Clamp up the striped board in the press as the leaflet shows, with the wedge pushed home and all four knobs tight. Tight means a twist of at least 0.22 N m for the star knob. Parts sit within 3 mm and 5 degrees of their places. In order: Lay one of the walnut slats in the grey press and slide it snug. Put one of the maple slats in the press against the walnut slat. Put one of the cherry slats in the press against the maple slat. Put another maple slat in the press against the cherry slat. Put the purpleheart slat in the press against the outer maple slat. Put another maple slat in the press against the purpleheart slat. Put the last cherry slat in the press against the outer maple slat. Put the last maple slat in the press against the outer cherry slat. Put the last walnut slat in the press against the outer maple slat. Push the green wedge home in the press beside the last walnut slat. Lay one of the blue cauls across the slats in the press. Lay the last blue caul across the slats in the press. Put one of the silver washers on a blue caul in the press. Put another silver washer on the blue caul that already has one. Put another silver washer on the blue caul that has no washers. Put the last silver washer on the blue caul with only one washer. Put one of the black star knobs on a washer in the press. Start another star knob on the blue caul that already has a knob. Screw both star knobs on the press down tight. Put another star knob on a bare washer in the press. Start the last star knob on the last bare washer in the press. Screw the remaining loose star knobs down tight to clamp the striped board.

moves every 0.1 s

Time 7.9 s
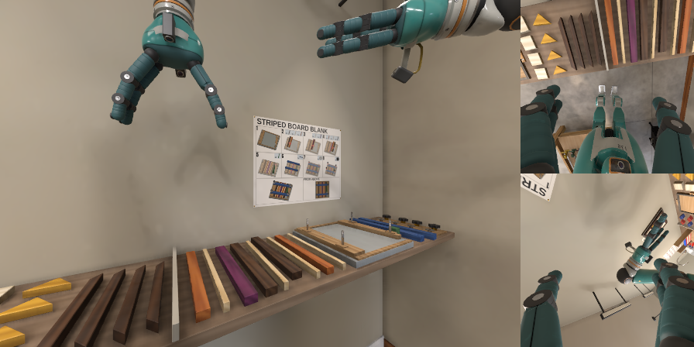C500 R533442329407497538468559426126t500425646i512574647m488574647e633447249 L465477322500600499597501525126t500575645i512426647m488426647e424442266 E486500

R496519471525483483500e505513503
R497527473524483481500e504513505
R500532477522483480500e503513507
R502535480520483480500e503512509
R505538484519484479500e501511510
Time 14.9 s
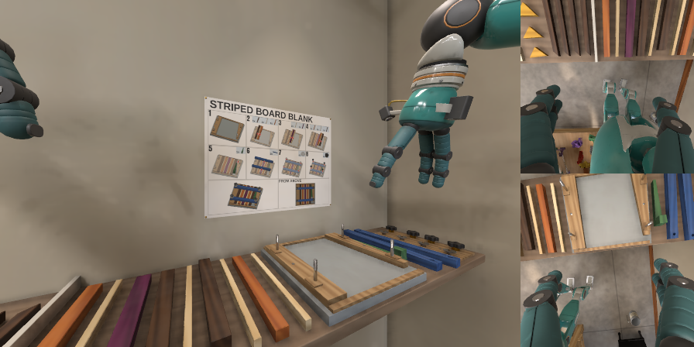C500 R568503330492597523594500534126t500425646i512574647m488574647e627463268 L442490274500600500594500534126t500575645i512426647m488426647e381443228 E486500

B525460505
B525460504
B525459504
B524460505
B524460505
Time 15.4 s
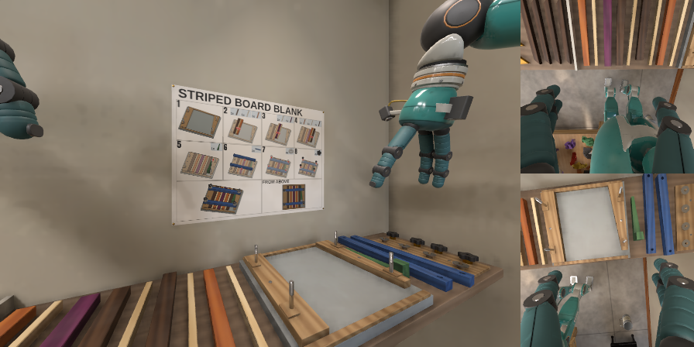C500 R568503330492597523594500534126t500425646i512574647m488574647e629463270 L442490274500600500594500534126t500575645i512426647m488426647e383443230 E486500

B524460505
B524461505
B524462505
B524463504
B522464504
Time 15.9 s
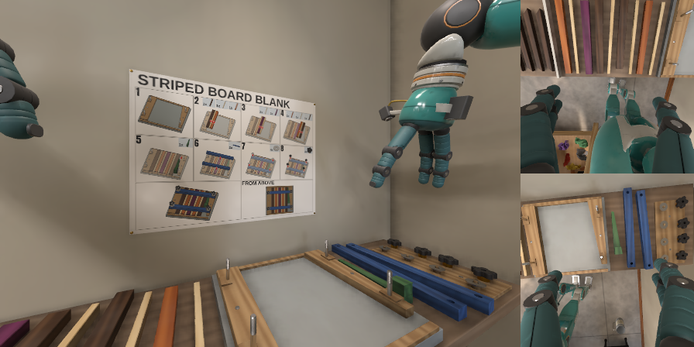C500 R568503330492597523594500534126t500425646i512574647m488574647e627463268 L442490274500600500594500534126t500575645i512426647m488426647e381443228 E486500

B521465504
B520466504
B520468504
B519470504
B518471504
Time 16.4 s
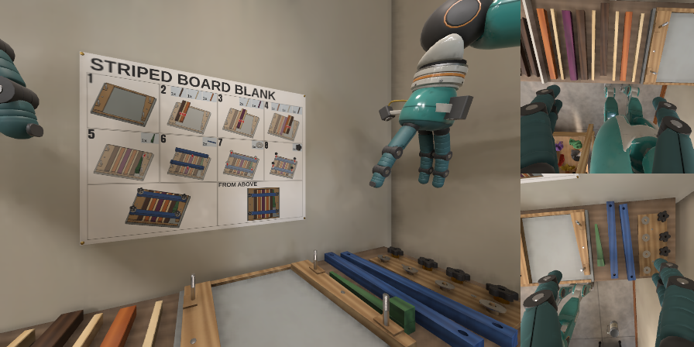C500 R568503330492597523594500534126t500425646i512574647m488574647e628463269 L442490274500600500594500534126t500575645i512426647m488426647e382443229 E486500

B516474503
B515476503
B513478502
B512480502
B511482502
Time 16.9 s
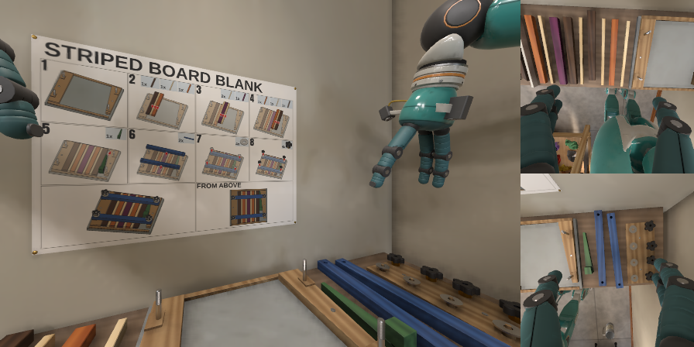C500 R568503330492597523594500534126t500425646i512574647m488574647e628463269 L442490274500600500594500534126t500575645i512426647m488426647e382443229 E486500

B510484502
B508487502
B506489501
B505492501
B503495501
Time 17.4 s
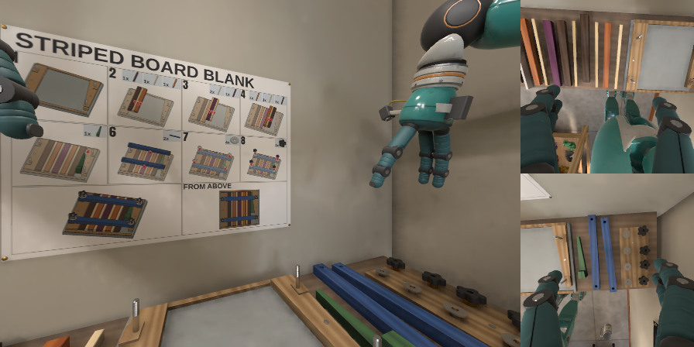C500 R568503330492597523594500534126t500425646i512574647m488574647e629463270 L442490274500600500594500534126t500575645i512426647m488426647e383443230 E486500

hold
hold
hold
hold
hold
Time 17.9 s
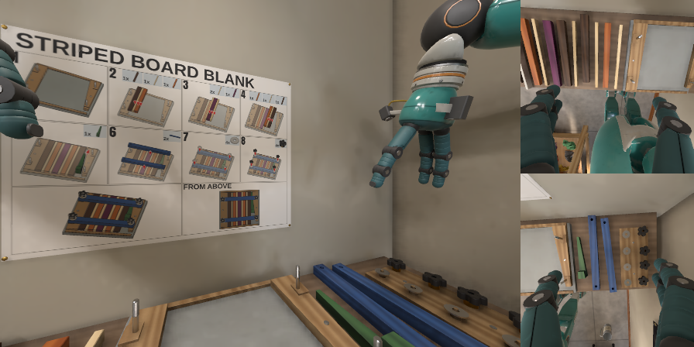C500 R568503330492597523594500534126t500425646i512574647m488574647e629463270 L442490274500600500594500534126t500575645i512426647m488426647e383443230 E486500

E502503
E514521
E535551
E556582
E570602
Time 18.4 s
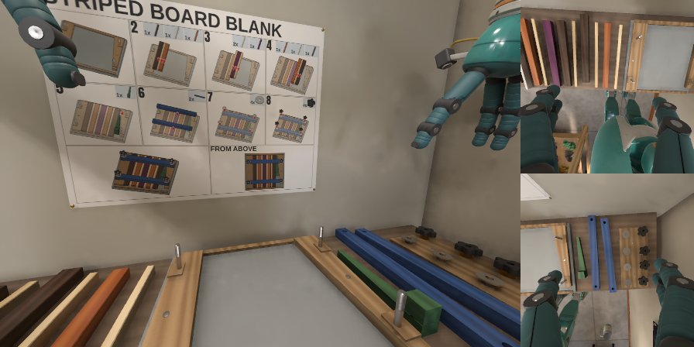C513 R582498318496597524598500519126t500425646i512574647m488574647e634458250 L449485282500600500598500519126t500575645i512426647m488426647e384438247 E495513

E570602
E556582
E534550
hold
hold
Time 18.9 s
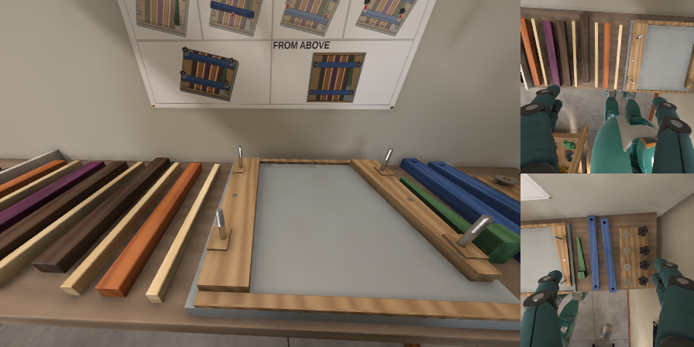C533 R601491298501597525600500496126t500425646i512574647m488574647e635450220 L463478294500600500600500497126t500575645i512426647m488426647e392431274 E508533

hold
hold
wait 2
L495506502t500494500i500506500m500506500
L488514504t500488500i500512500m500512500
L479525506t500488500i500512500m500512500
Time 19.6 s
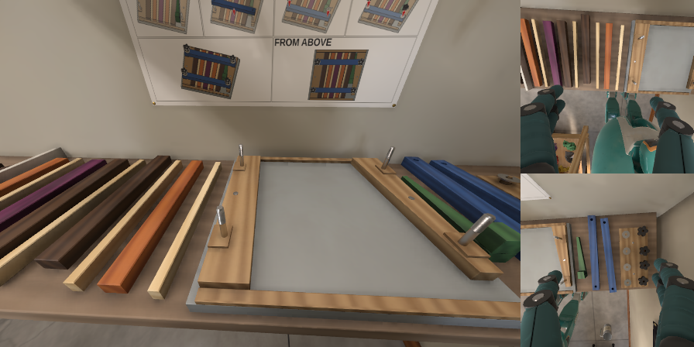C533 R601490298501597525600500496126t500425646i512574647m488574647e635450219 L461481295500600500600500496119t500569646i512433647m488433647e390433274 E509533

L472533508t500490500i500511500m500511500
L468538509t500493500i500511500m500511500
L467539510t500495500i500511500m500511500
L467540510t500495500i500511500m500511500
L467540511t500494500i500511500m500511500
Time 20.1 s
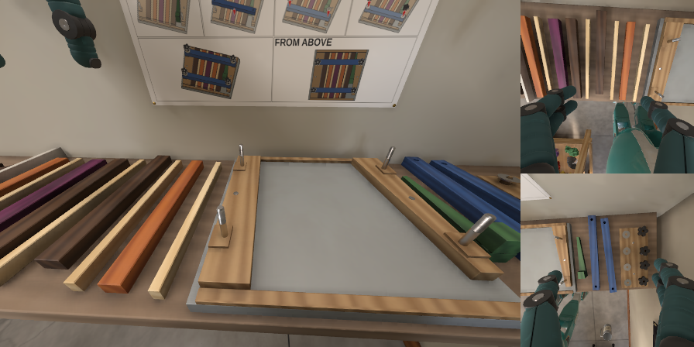C533 R601490298501597525600500496126t500425646i512574647m488574647e635450219 L444501299500600500600500496090t500557646i512450647m488450647e378442265 E509533

L467539510t500492500i500511500m500511500
L467539510t500491500i500511500m500511500
L468539510t500491500i500512500m500512500e489507486
L469540510501500501500t500491500i500512500m500512500e493505490
L471542509t500492500i500511500m500511500
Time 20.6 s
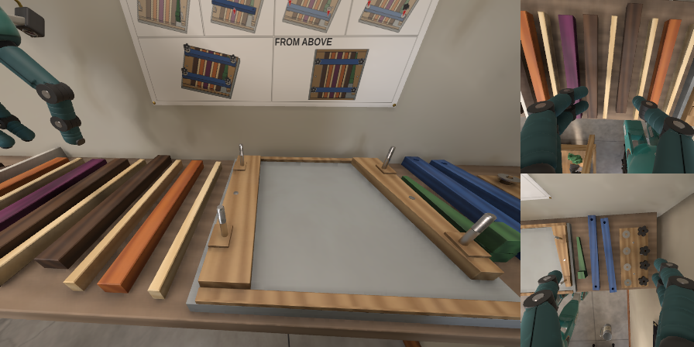C533 R601491298501597525600500496126t500425646i512574647m488574647e635450219 L427523304500600500600500496060t500544646i512467647m488467647e371447258 E509533

L476540508501499502500t500491500i500506500m500506500
L483534505t500489500i500504500m500504500
L490521503500500502500t500488500
L495510501t500492498i500508498m500508498
L499503500t500497500i500501500m500501500
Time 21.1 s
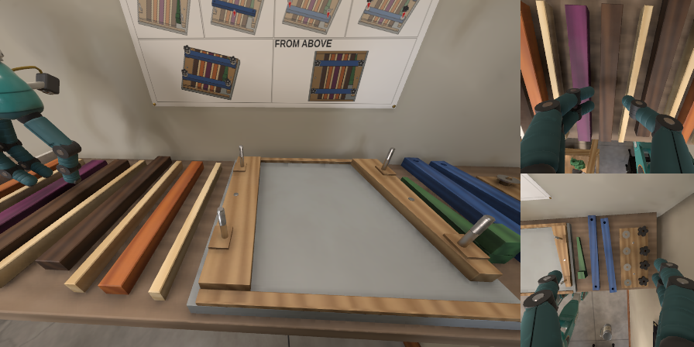C533 R601491298501597525600500496126t500425646i512574647m488574647e635451219 L419538307497600500600503496037t500529646i512475647m488475647e371452258 E509533

Lt500498500
hold
hold
hold
L500506498
L500513496
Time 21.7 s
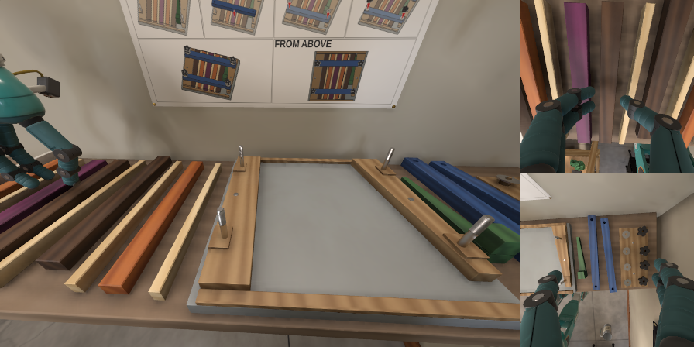C533 R601491298501597525600500496126t500425646i512574647m488574647e635451219 L418540306497600500600503496035t500527646i512475647m488475647e371452258 E509533

L501519494
L500521495
L500519497
L500514500
L500508500
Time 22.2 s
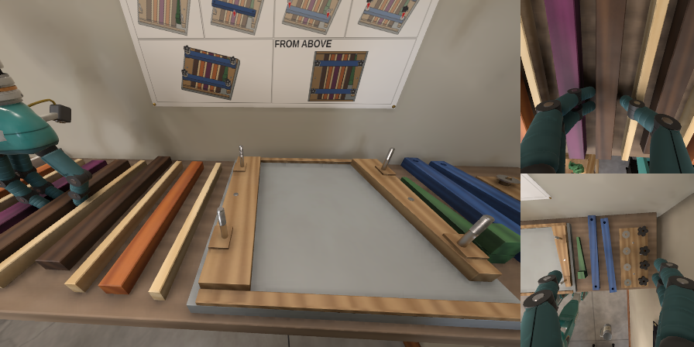C533 R601491298501597525600500496126t500425646i512574647m488574647e635451219 L419548305497600500600503496035t500527646i512475647m488476647e371456260 E509533

Li500499500m500499500
hold
Lm500498500
Lt500498500i500501500m500501500
Lt500495500i500505500m500505500
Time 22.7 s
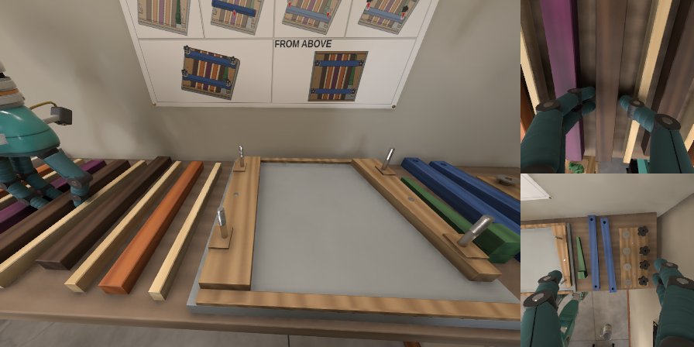C533 R601491298501597525600500496126t500425646i512574647m488574647e635451219 L419549304497600500600503496034t500527646i512476647m488476646e371456260 E509533

Lt500495500
Lt500495500i500505500m500505500
Lt500492497i500505498m500505498
Lt500481492i500514495m500514495
Lt500473487i500520492m500520492
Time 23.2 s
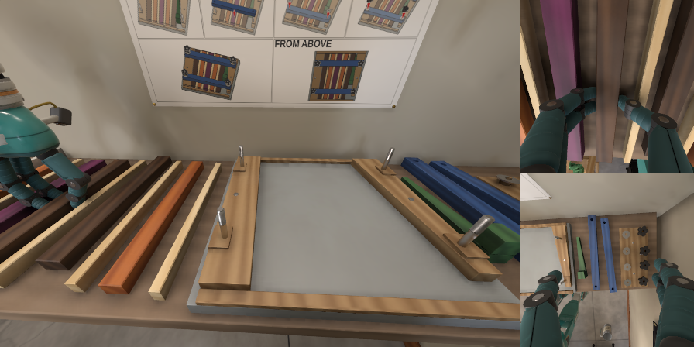C533 R601491298501597525600500496126t500425646i512574647m488574647e635451219 L419549304497600500600503496025t500522645i512479646m488479646e371456260 E509533

L500493500t500476489i500519493m500518493
L501485500i500520493m500520493
L510475500
L522467500t500476490
L536470499
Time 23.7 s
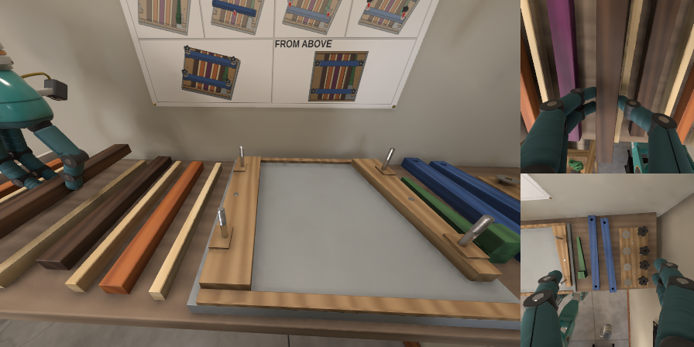C533 R601491298501597525600500496126t500425646i512574647m488574647e635451219 L425538304497600500600503496024t500521645i512480646m488480646e371453260 E509533

L547479499499500500500e519498528
L552485498498500500500t500477490m500519493e525500534
L552486499i500519493e529503535
L553485499499500499500t500478490e533502534
L552488498t500478491e534501532
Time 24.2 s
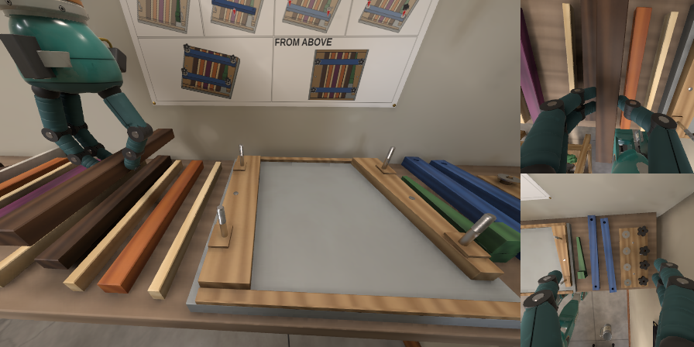C533 R601490298501597525600500495126t500425646i512574647m488574647e635450219 L450530304497600498600503496024t500521645i512480646m488480646e385453277 E509533

L552486499499500500500
L552487498
L553488498499500499500
L553488498499500499500
L552491498
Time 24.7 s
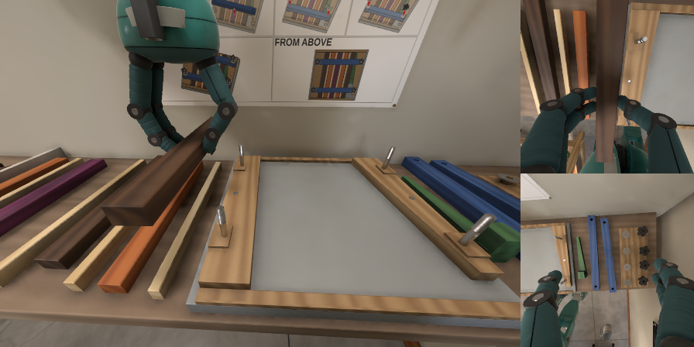C533 R601490298501597525600500495126t500425646i512574647m488574647e635450219 L478523303497600496600503496024t500521645i512480646m488480646e407453292 E509533

L553495498e551498517
L552504498
L551512499
L542525499
L530535499
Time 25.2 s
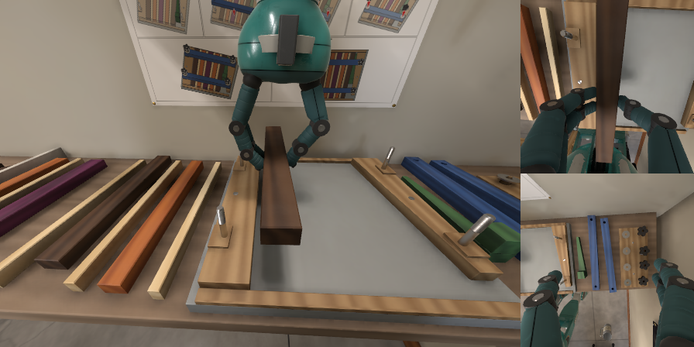C533 R601491298501597525600500495126t500425646i512574647m488574647e635450219 L505527303497600496600503496024t500521645i512480646m488480646e433457300 E509533

L517536499
L506528500
L501515500500500499500
hold
hold
L500500500
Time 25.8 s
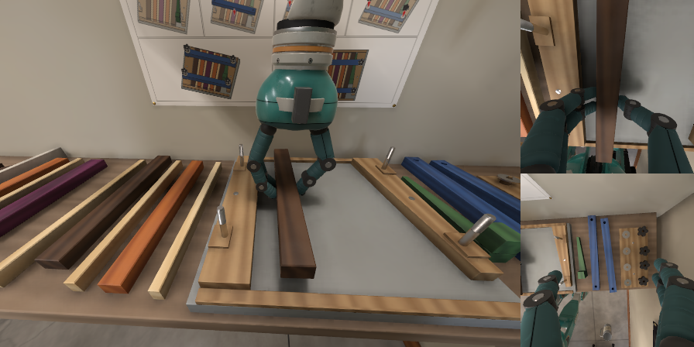C533 R601490298501597525600500496126t500425646i512574647m488574647e635450219 L509540303498600496600502496024t500521645i512480646m488480646e438465300 E509533

hold
hold
L498504497
L497507495501500500500
L498507497
L500504500
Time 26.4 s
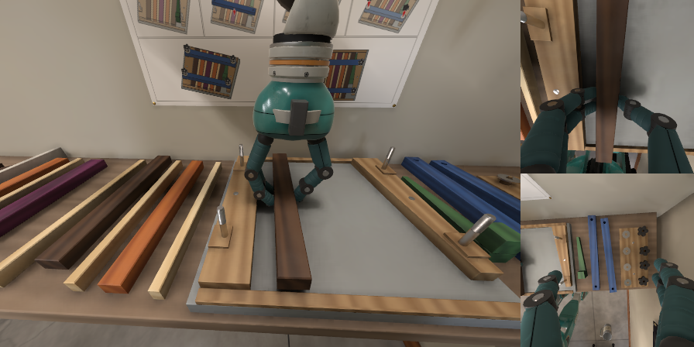C533 R601490298501597525600500496126t500425646i512574647m488574647e635450219 L509542302498600497600502496024t500521645i512480646m488480646e438466300 E509533

L500503502
L500502503
L500502502501500500500
L500502500502500500500
L500503499503500500500
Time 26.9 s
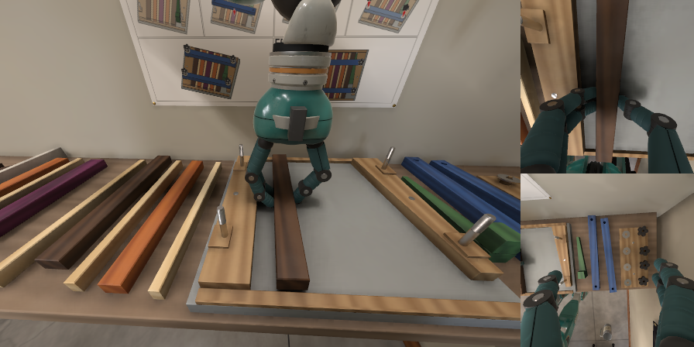C533 R601490298501597525600500496126t500425646i512574647m488574647e635450219 L509544302498600499600502496024t500521645i512480646m488480646e438466300 E509533

L500503499
L500502500501500500500
hold
hold
L500501500t500489496i500510497m500509497
Lt500499500i500501500m500501500
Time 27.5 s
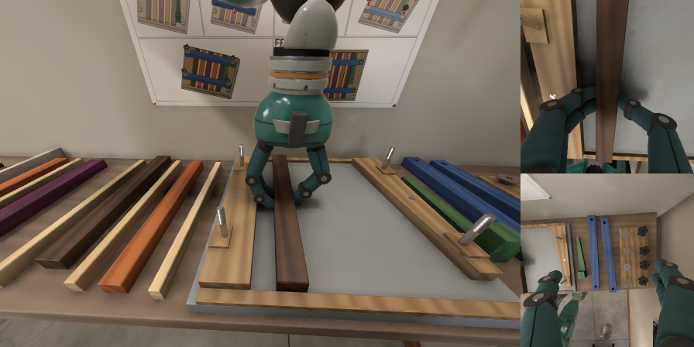C533 R601491298501597525600500496126t500425646i512574647m488574647e635450219 L509544302497600501600503496025t500521645i512480646m488480646e438467300 E509533

Lt500501500i500499500m500499500
Lt500502500i500497500m500497500
Lt500502500i500497500m500497500
hold
hold
Lt500501500i500498500m500499500
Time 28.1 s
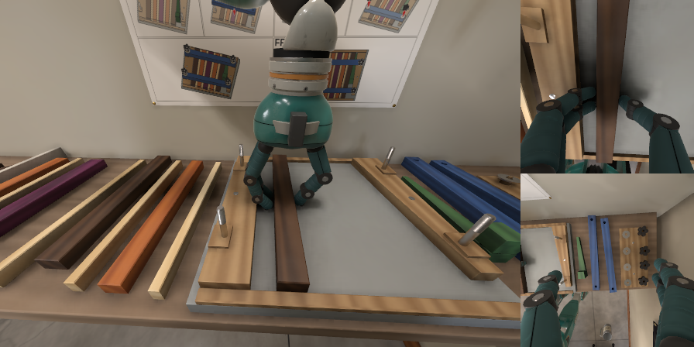C533 R601490298501597525600500496126t500425646i512574647m488574647e635450219 L509544302498600501600503496032t500525645i512476647m488476647e438467300 E509533

L500499500500500502500m500499500
L501498501500500505500i500499500
L502498502501500508500m500499500
L503497503501500512500t500501500
L499496503501500512500
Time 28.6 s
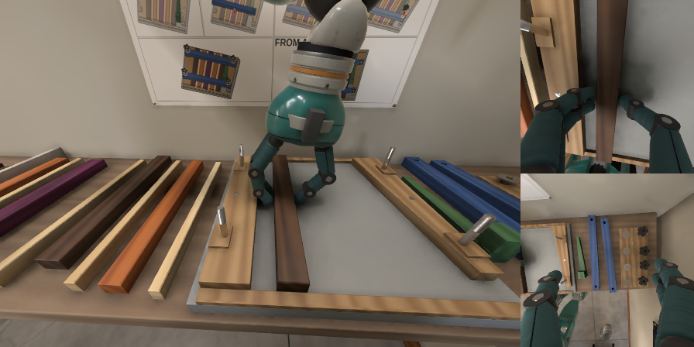C533 R601490298501597525600500495126t500425646i512574647m488574647e635450219 L509543303483599501599517496034t500526645i512475647m488475647e446465300 E509533

L491497502500500508500
L484499501500500504500
L481500501
L485501501
L490502501500499501500i500495502m500494502
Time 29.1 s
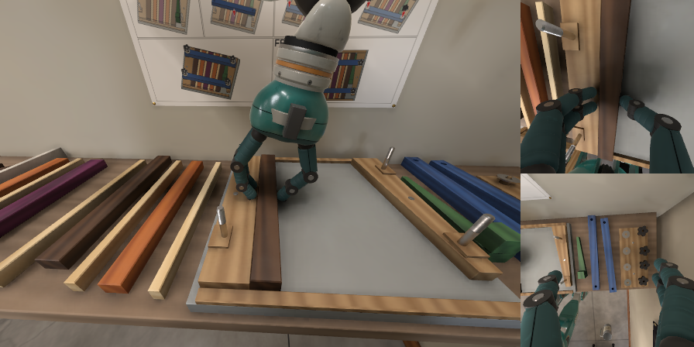C533 R601491298501597525600500496126t500425646i512574647m488574647e635450219 L502542304478598502597522496033t500527645i512477646m488478646e444463300 E509533

L499501500i500496501m500495502
L505497500i500496501m500495502
L506492500m500496501
L504486500i500499500m500499500
L502487499i500501500m500501499
